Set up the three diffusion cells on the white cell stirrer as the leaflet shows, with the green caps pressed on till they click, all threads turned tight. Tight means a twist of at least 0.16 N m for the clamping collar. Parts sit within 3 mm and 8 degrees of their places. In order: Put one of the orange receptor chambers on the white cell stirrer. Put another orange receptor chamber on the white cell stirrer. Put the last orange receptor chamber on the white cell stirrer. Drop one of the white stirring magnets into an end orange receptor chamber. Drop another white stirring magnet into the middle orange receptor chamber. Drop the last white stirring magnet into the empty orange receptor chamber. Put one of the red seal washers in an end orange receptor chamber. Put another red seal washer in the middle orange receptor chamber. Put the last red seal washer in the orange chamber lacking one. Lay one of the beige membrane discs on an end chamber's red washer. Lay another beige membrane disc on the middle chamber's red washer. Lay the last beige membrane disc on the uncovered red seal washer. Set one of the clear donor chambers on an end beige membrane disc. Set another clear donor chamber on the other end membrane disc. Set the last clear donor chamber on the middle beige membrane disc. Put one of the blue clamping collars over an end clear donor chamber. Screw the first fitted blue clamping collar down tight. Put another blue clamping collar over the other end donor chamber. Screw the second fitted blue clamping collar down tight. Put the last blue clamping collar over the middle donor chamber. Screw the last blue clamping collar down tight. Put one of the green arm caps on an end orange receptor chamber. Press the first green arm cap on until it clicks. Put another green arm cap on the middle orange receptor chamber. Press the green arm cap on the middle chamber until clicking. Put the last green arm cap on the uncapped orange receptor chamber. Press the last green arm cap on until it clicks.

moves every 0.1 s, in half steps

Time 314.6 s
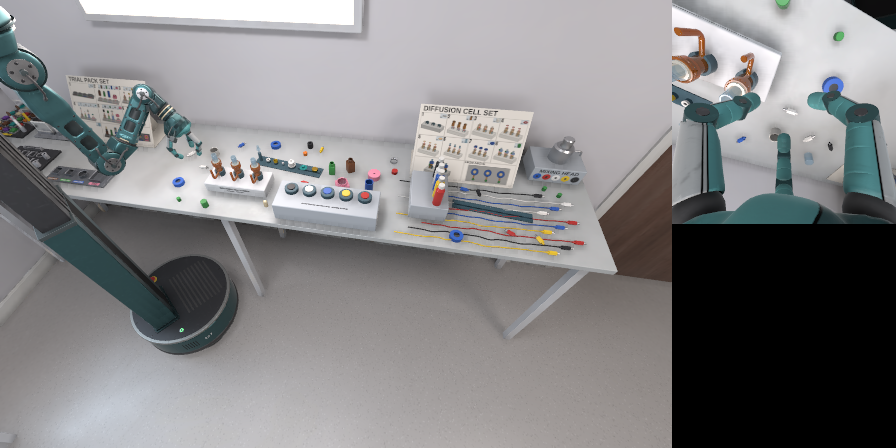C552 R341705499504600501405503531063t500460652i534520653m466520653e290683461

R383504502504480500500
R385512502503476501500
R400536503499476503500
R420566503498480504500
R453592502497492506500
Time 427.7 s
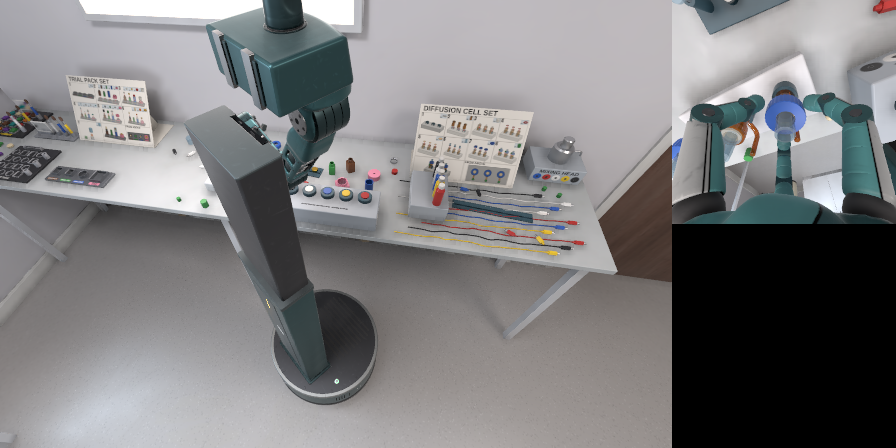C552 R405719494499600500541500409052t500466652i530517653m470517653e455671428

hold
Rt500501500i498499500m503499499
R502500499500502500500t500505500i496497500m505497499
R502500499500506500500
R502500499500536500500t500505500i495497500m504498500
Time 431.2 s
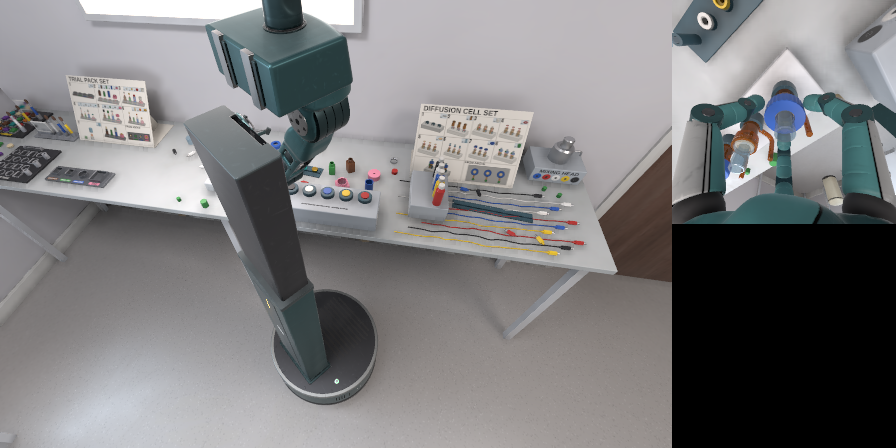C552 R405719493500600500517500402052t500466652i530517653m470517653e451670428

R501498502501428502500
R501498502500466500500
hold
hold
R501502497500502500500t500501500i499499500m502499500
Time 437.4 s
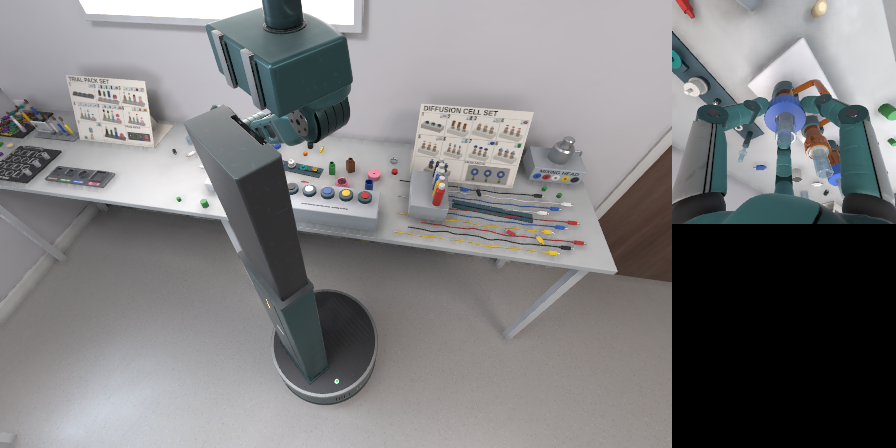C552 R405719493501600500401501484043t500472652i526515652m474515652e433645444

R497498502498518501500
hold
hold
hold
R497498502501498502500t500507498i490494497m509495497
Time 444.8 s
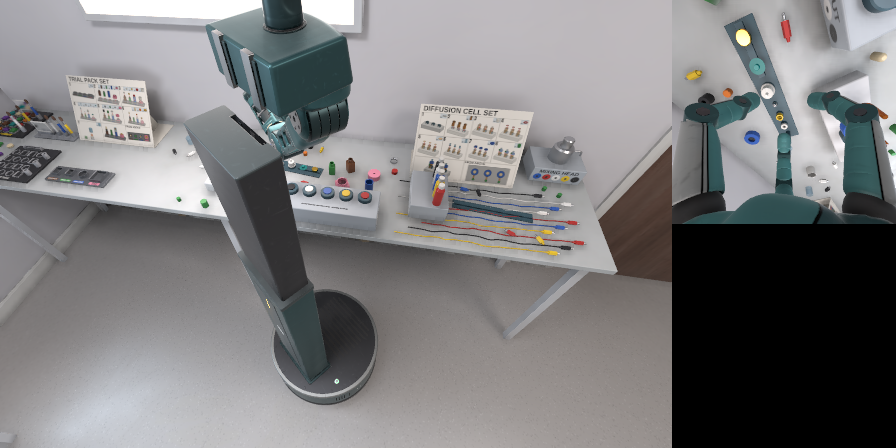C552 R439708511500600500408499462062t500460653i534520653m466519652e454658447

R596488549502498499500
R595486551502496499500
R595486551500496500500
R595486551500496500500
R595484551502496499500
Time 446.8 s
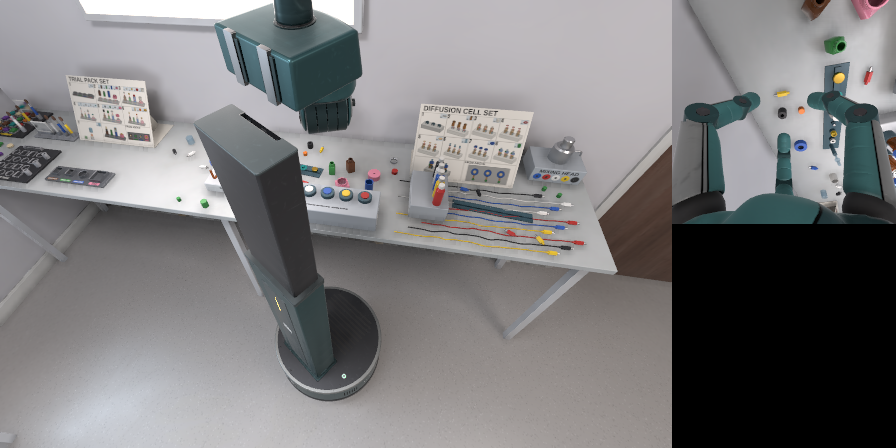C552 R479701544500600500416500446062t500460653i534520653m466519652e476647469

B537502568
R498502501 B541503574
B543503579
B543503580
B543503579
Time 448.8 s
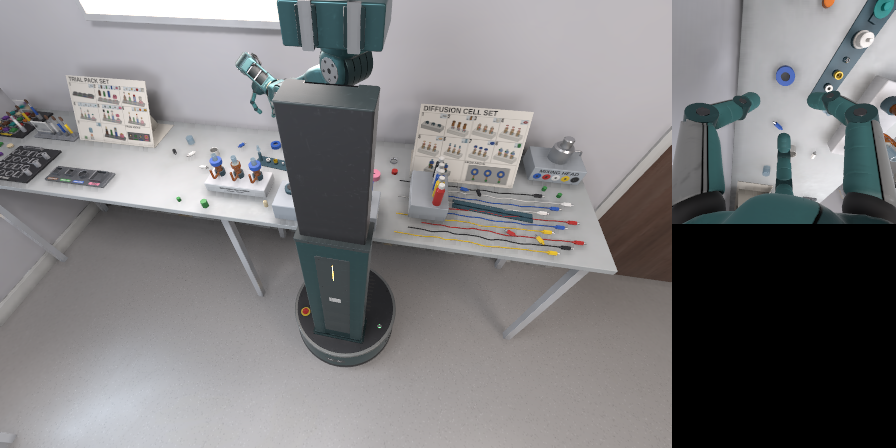C552 R414701561500600500458500409062t500460653i534520653m466519652e451647496

R500500498 B500500500
R496506496
R495514493
R495512493
hold
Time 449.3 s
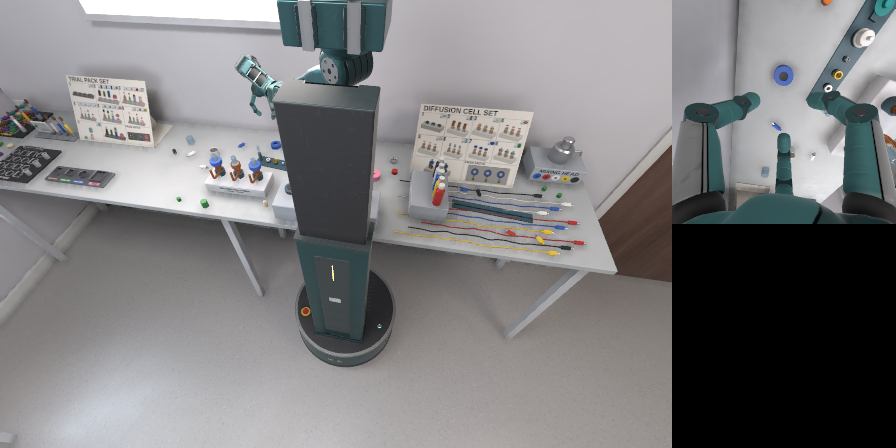C552 R414703560500600500458500409062t500460653i534520653m466519652e451647495

hold
hold
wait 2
R502500502
hold
R502498502
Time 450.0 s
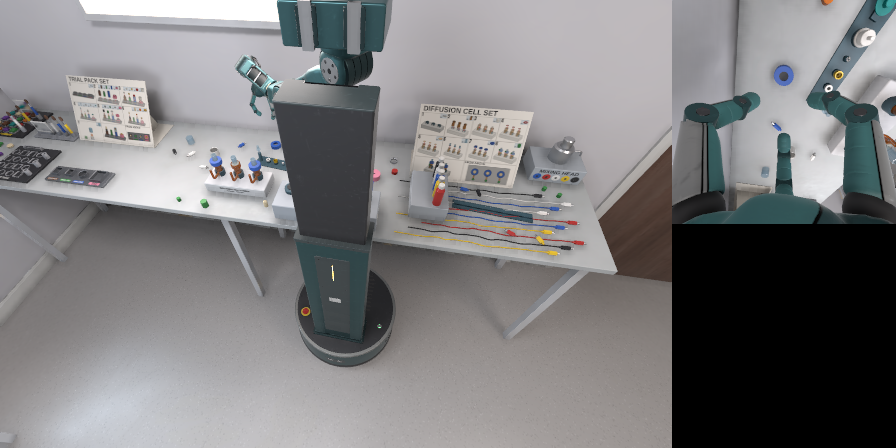C552 R414703560500600500458500409062t500460653i534520653m466519652e451647495

hold
hold
hold
R500508500e500506500
R500520500e500520500
R500534500e500534500
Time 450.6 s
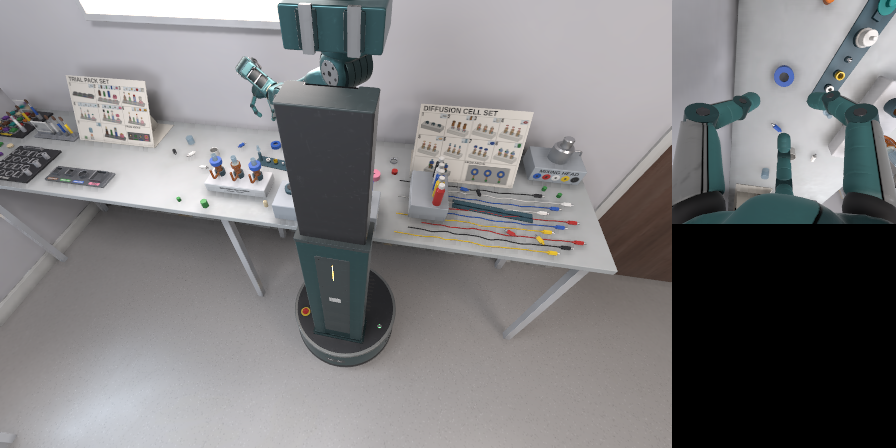C552 R414706560500600500458500409062t500460653i534520653m466519652e451649496

R500546500e500542500
R500556500e500544500
R500552500e500544500
R500544500e500544500
R500542500e500544500
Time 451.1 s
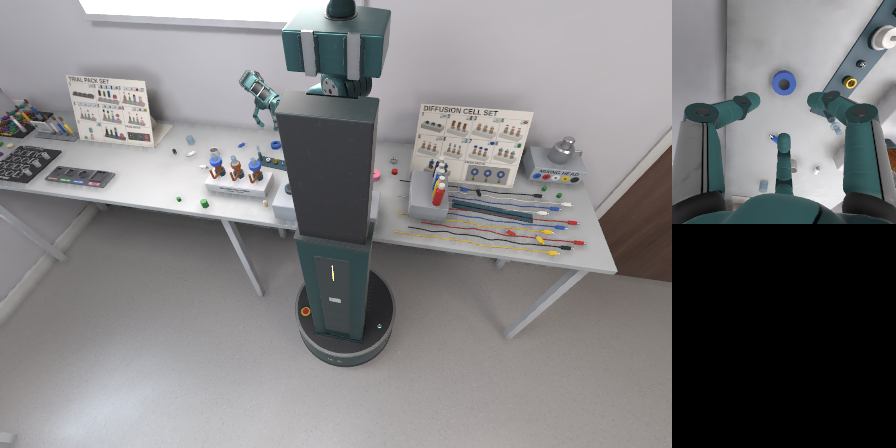C552 R414719560500600500458500409062t500460653i534520653m466519652e451660496

R502544500e500544500
R502542500e500542500
R500540500e500542500
R500538500e500542500
R500540498e500542500
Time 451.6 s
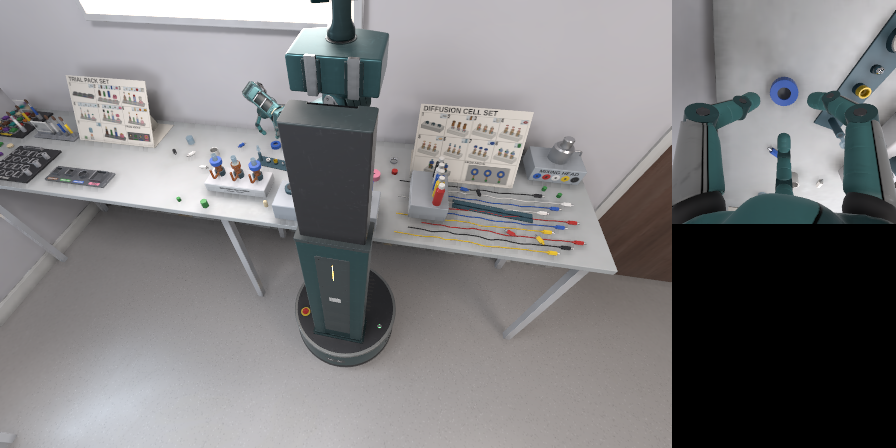C552 R414729560500600500458500409062t500460653i534520653m466519652e451671496

R500538500e500540500
R500540500e500540500
R500536500e500542500
R500526500e500538500
Re500522500
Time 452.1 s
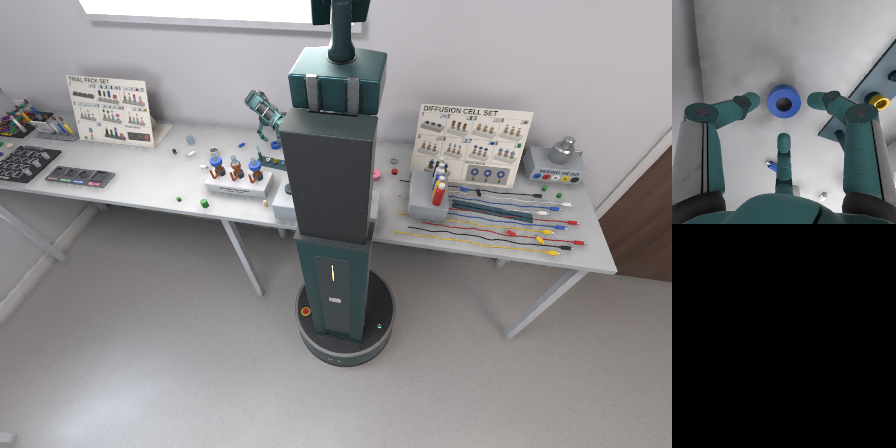C552 R414738560500600500458500409062t500460653i534520653m466519652e451682495

R500502500
hold
hold
hold
R500520500
R500538500
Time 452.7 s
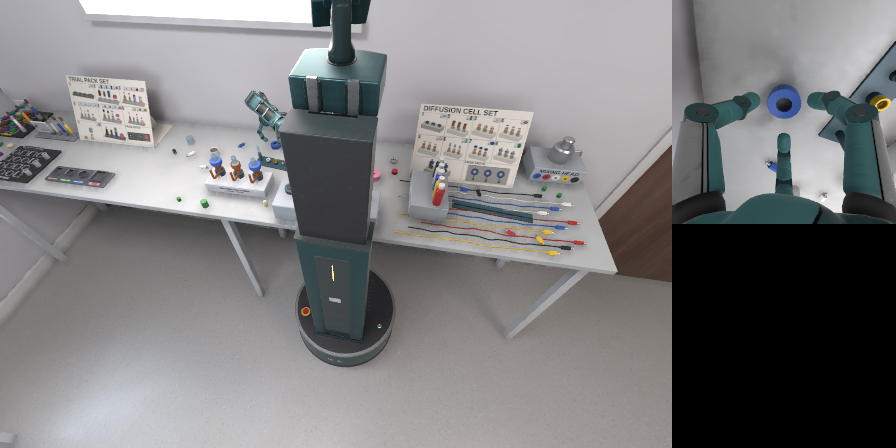C552 R414739560500600500458500409062t500460653i534520653m466519652e451682496

R502542500
R500534500
R500520500500500500500
hold
hold
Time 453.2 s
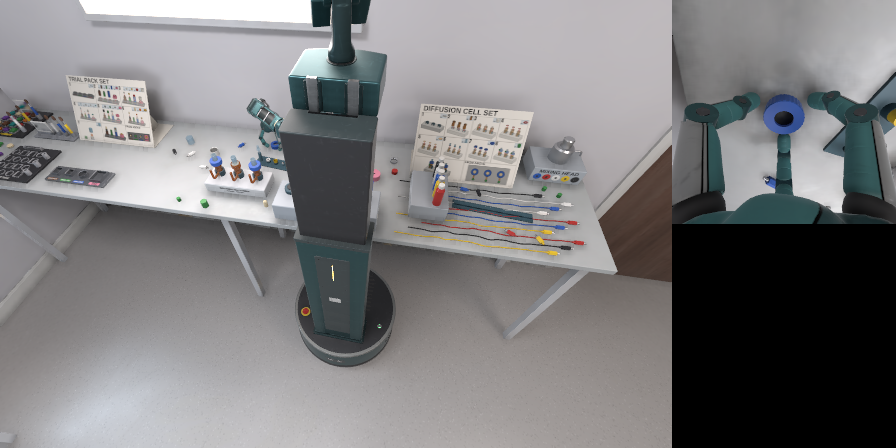C552 R414746560500600500458500409062t500460653i534520653m466519652e451682496

hold
Rt500505500i495497500m504498500
hold
Rt500505500i495497500m504498500
Rt500505500i495497500m504498500
Rt500505500i495497500m504498500
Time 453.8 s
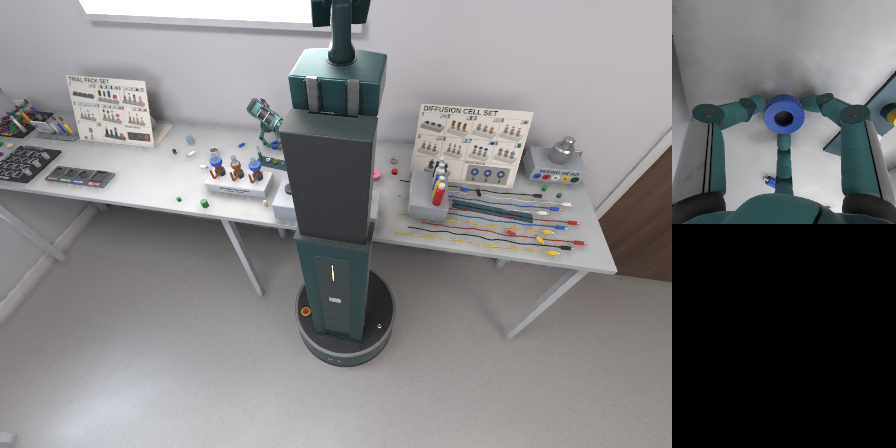C552 R414746560500600500458500409048t500467653i528516653m471517652e451682496

Rt500505500i495497500m504498500
Rt500505500i495497500m504498500
Rt500503499i496497498m503498499
Rt500506498i490494496m509495497
Rt500511495i486492493m514492494
Ri486492494m514492494
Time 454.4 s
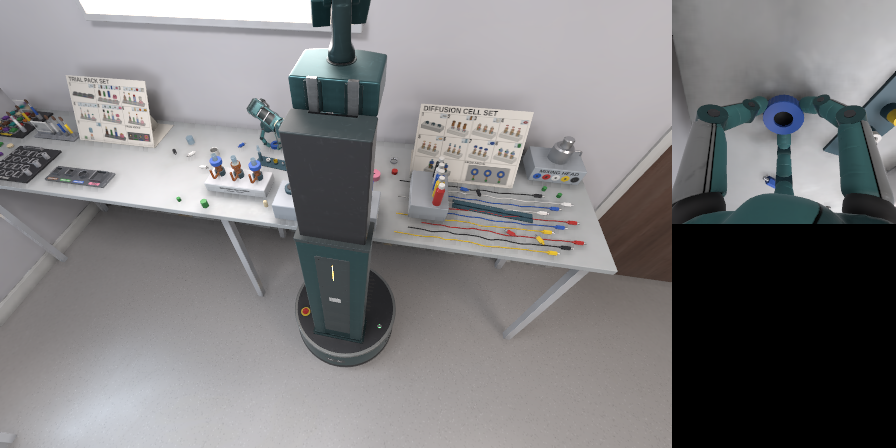C552 R414746560500600500458500409043t500470652i525514652m473515652e451682496

Ri486492494
hold
Rt500510497
hold
R500496500
R500486500e500486500
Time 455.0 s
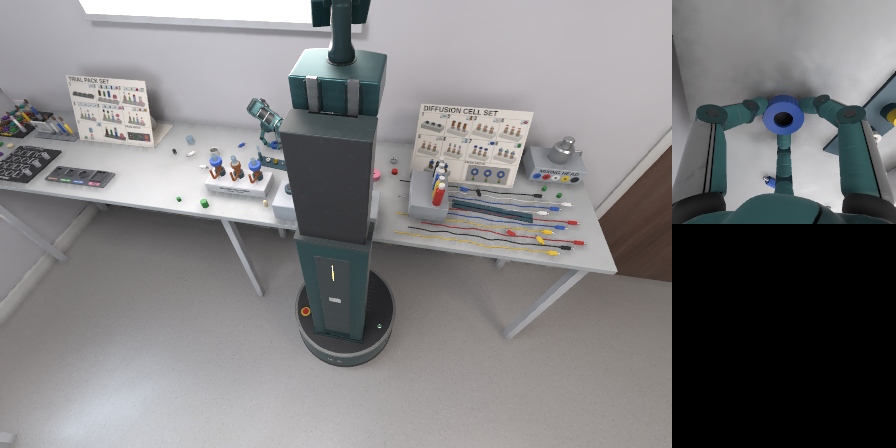C552 R414746560500600500458500409042t500470652i525514652m474515652e451682496

R500474500e500470500
R500460500e500458500
R502450500e500456500
R502442500e500456500
R500448500e500456500
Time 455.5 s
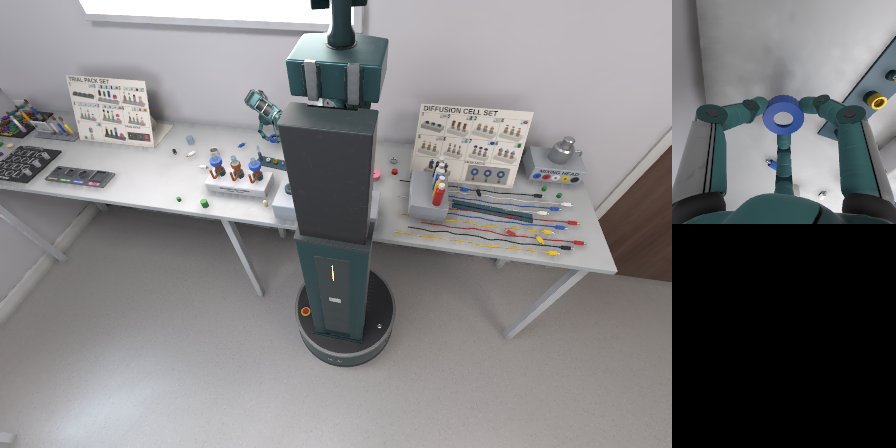C552 R414735560500600500458500409042t500470652i525514652m474515652e451672496

R500456500e500458500
R500458498e500458500
R500458500e500456500
R500460500e500456500
R500456500e500458500
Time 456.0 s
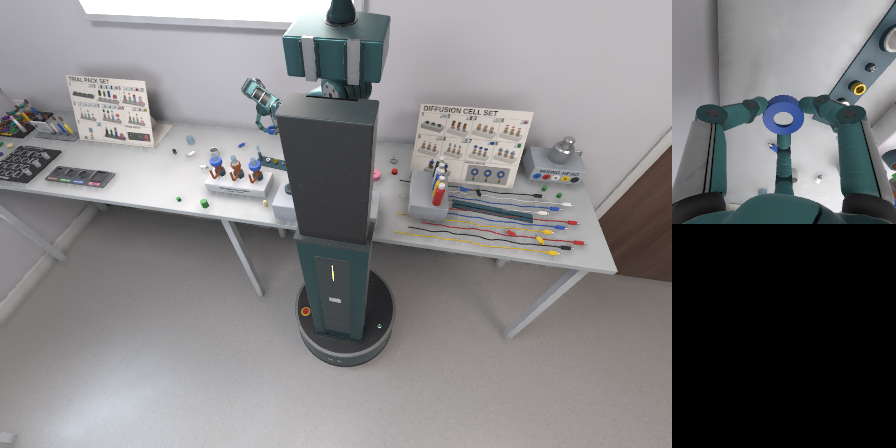C552 R414724560500600500458500409042t500470652i525514652m474515652e451661496

R500458500e500458500
R500458500e500458500
R502460500e500458500
R502460500e500456500
R502472498e500456500
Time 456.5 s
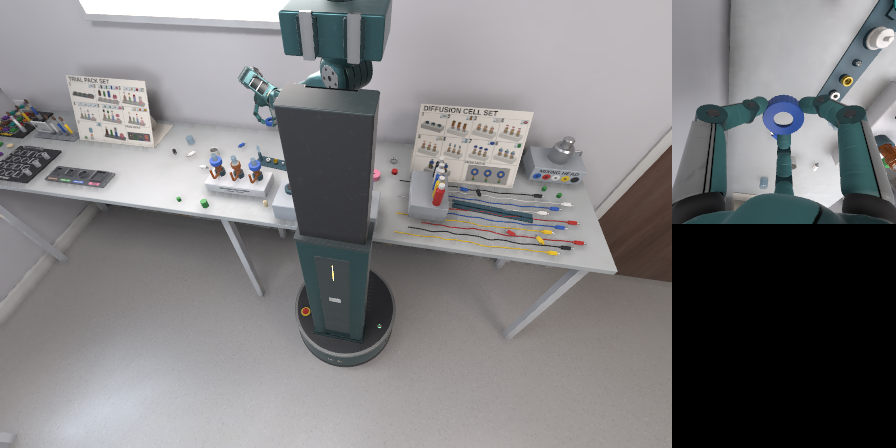C552 R414713560500600500458500409042t500470652i525514652m474515652e451650496

R500484500
hold
R500500500
hold
hold
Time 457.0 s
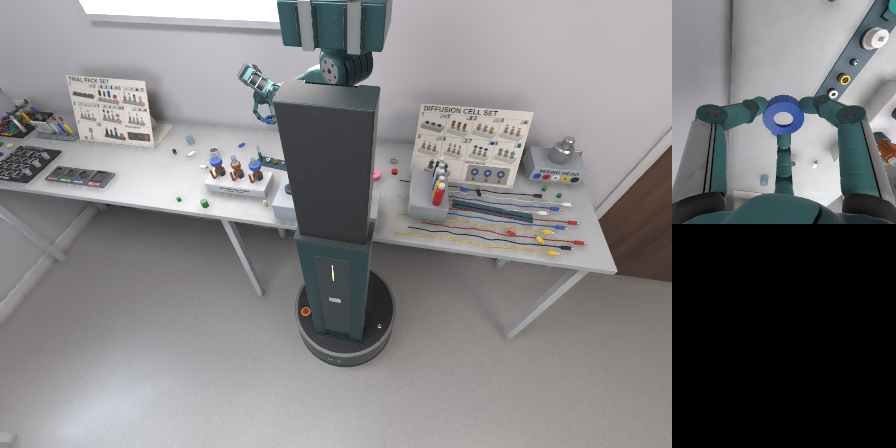C552 R414711560500600500458500409042t500470652i525514652m474515652e451647496

R493478487500496500500
R487458472500492500500
R481458456500482500500
R476468443500472500500
R473478435500464500500
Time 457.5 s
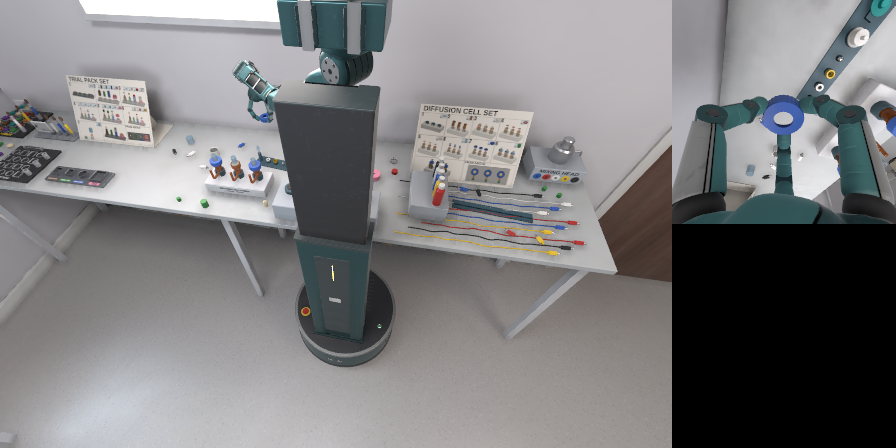C552 R410704552500600500469500405042t500470652i525514652m474515652e452654489

R469482434498464500500
R469486434498464498500
R469486434500462500500
R471488433500462500500
R471488433498462500500
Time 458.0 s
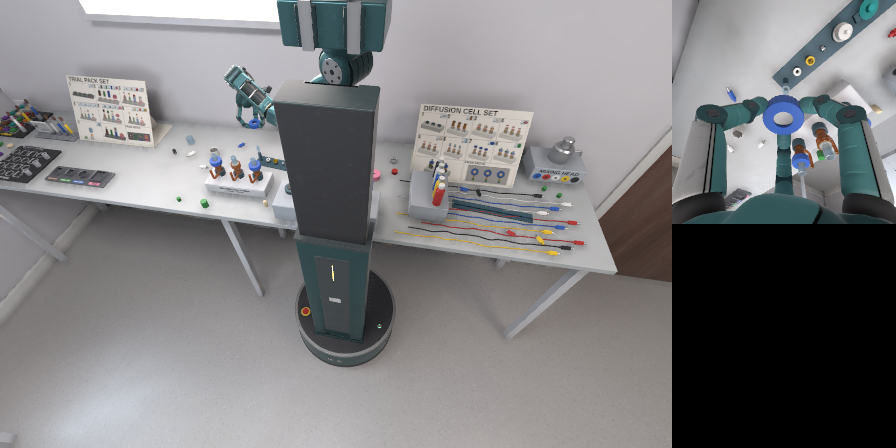C552 R402700535500600500503500400042t500470652i525514652m474515652e453662479

R471486435498464500500
R471488437500464500500
R471488437500464500500
R471488435498462500500
R471486437498462502500
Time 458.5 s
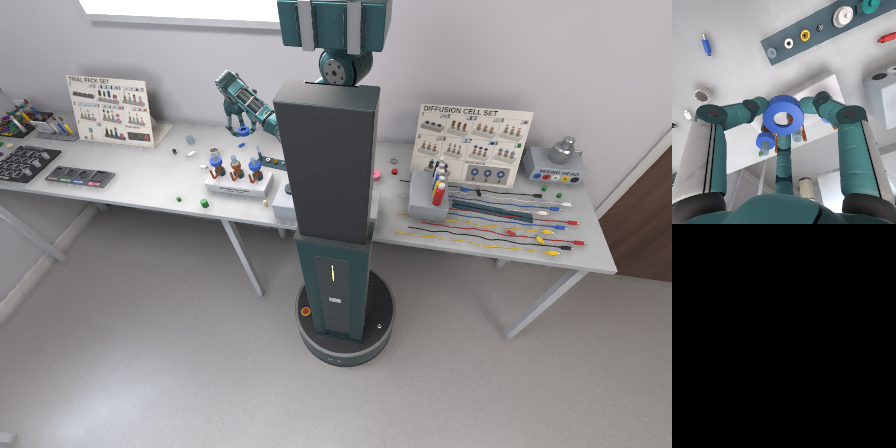C552 R394697518501600500535500406042t500470652i525514652m474515652e453665471

R471488437498464502500
R472490439500464500500
R472492441500466500500
R474498445500470500500
R477506451498476500500
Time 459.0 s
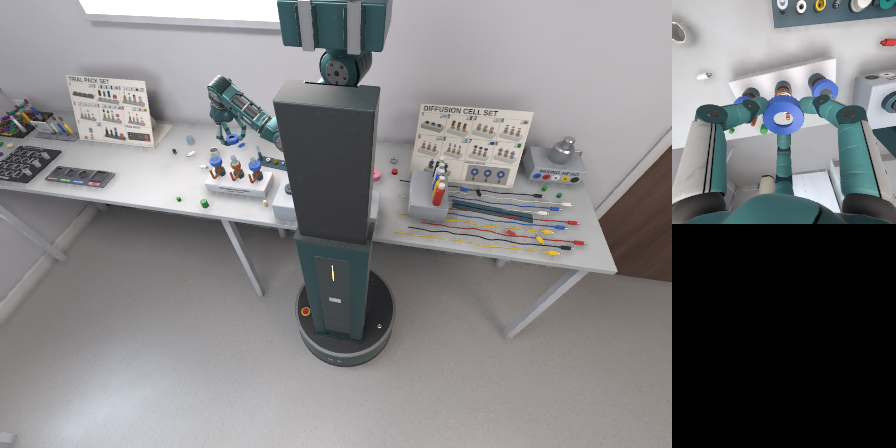C552 R387695503501600501562500422042t500470652i525514652m474515652e452667465

R484518464498484500500
R490526477498492500500
R497520490500496502500
R498508496
R500500500
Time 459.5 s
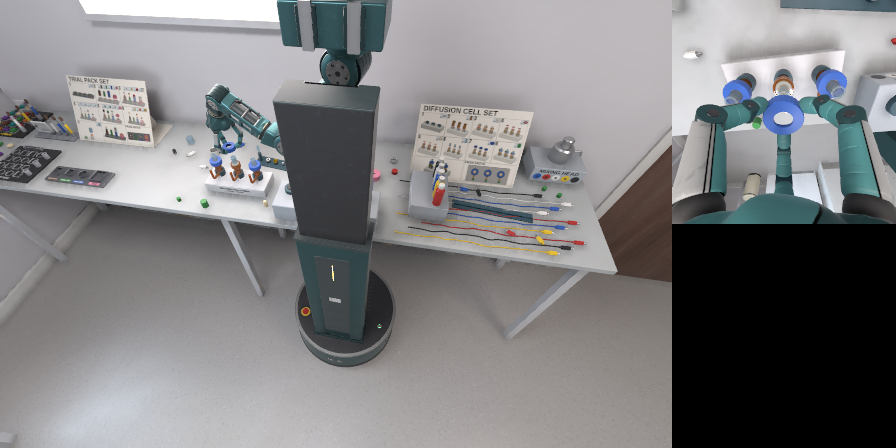C552 R384699497500600500569500427042t500470652i525514652m474515652e453668462

hold
hold
R500508500500492500500
R502518502500484500500
R504526502500478500500
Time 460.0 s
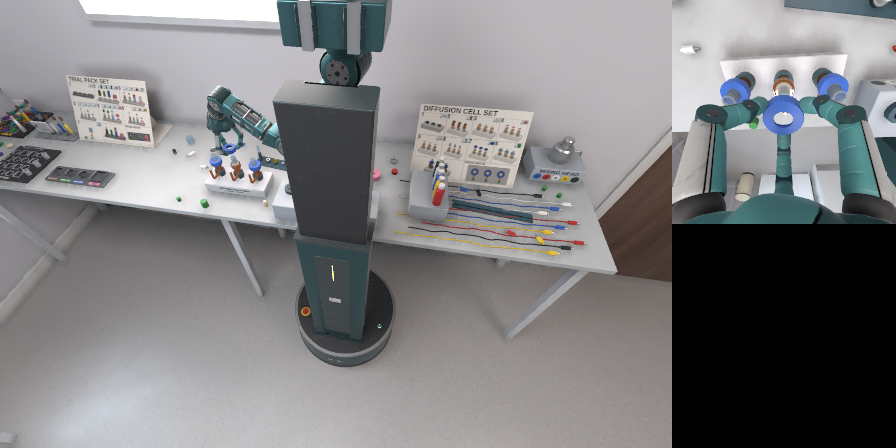C552 R385701497500600500574500432042t500470652i525514652m474515652e454669462

R502528502500476500500
R500534502500480500500
R500540500500488500500
R502538500
R502530500500498500500
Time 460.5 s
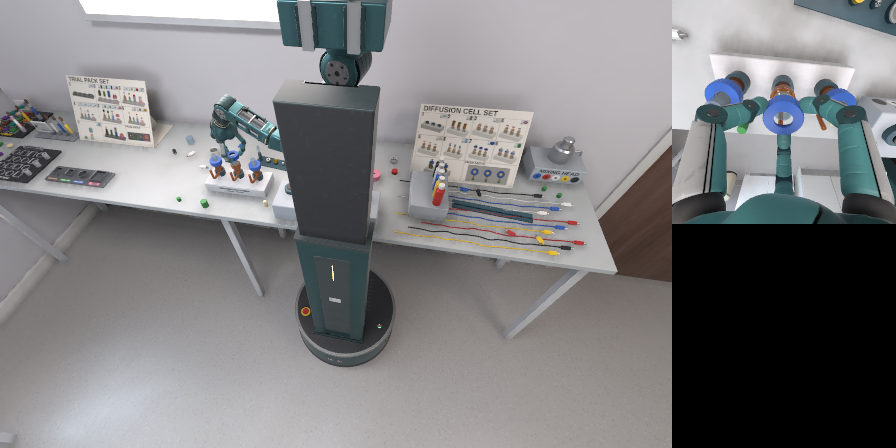C552 R385710497500600500581500442042t500470652i525514652m474515652e457671462

R500516500
hold
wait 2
R500502500i487492495m513491495
R500506500m513491495
R502510500m513491495
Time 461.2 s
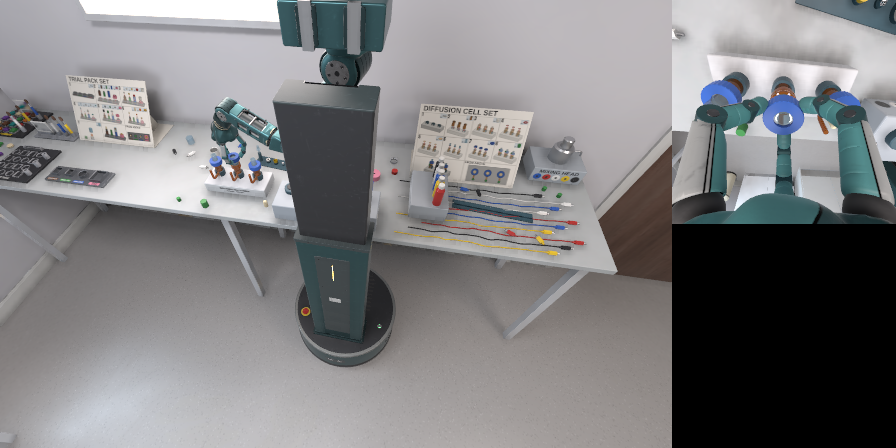C552 R385712497500600500582500442042t500470652i525514652m474515652e458671462

R502510500m513491495
R500510500m513491495
R500510500m513491495
R500512500m513491495
R500512500m513491495
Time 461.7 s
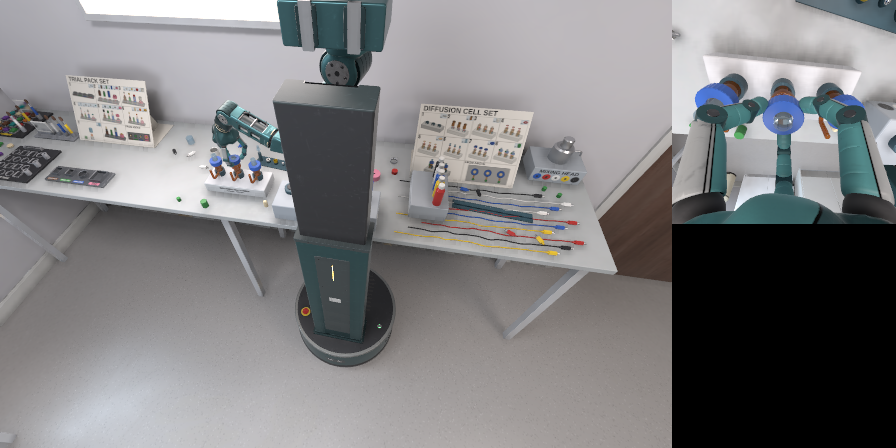C552 R385715497500600500582500442042t500470652i525514652m474515652e458671461

R500512500m513491495
R500510500m513491495
R500510500m513491495
R500510500m513491495
R502510500m513491495
